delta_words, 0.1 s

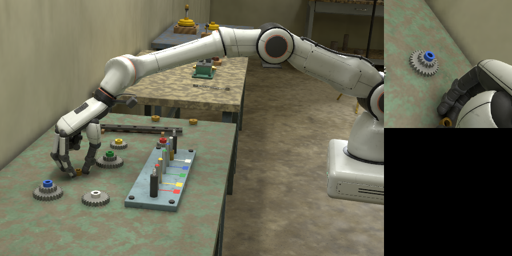R -281 607 1409, 0 100 0, -91 0 -42, 17, tips 21 48 177, 34 86 178, 9 86 178, -14 57 94, -30 55 84. Base. Camera 628, 2 32 95, 100 -5 0

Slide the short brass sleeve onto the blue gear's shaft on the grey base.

R down 1 tipaway 0 close 3t500503499i500498499m500499499r500500499l500501499
